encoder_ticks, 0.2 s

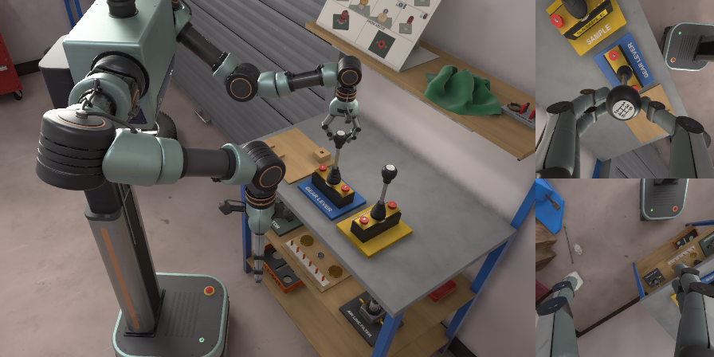R joints -17 112 121 -80 65 122, 394 -408 380, 0 0 -100, 0 100 0, 126, tips 0 -75 146, 12 74 147, -12 74 147. L joints 45 -10 62 -8 -107 6, 628 146 270, 1 0 -100, -100 -2 -1, 38, tips 0 28 145, 12 -27 146, -12 -27 146. Torso joints 941. Base. Camera 419 -1028 1152, -1 74 -68, 100 3 2
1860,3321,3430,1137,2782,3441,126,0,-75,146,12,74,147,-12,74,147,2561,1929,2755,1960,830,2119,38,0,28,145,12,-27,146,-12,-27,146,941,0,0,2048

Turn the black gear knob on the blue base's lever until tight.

1860,3321,3430,1136,2783,3442,126,0,-75,146,12,74,147,-12,74,147,2563,1932,2753,1964,830,1827,23,0,9,138,12,-12,142,-12,-13,142,941,0,0,2048
